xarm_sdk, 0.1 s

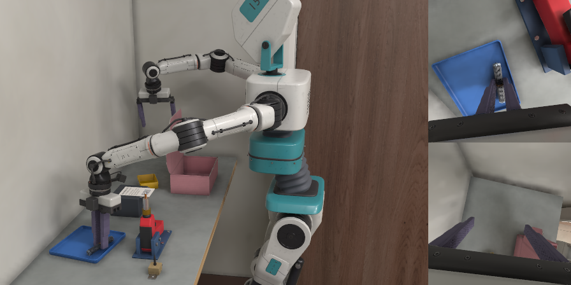R 593 -213 210, 0 -27 -96, -99 -14 4, 128. L 517 518 21, 2 8 -100, -96 27 0, 19. Base. Camera -150 1700 757, 24 -92 -30, -97 -25 0
right.set_servo_cartesian([593.0, -213.4, 210.3, 177.7, -15.6, -81.3])
right.set_gripper_position(850)
left.set_servo_cartesian([517.1, 518.3, 20.7, 179.9, 5.0, -105.7])
left.set_gripper_position(124)
base.move(0.0, 0.0, 0.0)

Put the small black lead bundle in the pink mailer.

right.set_servo_cartesian([593.1, -213.3, 210.2, 177.7, -15.6, -81.3])
left.set_servo_cartesian([515.4, 512.8, 38.3, 180.0, 5.1, -105.7])
left.set_gripper_position(84)
base.move(-0.2, 0.1, 0.0)
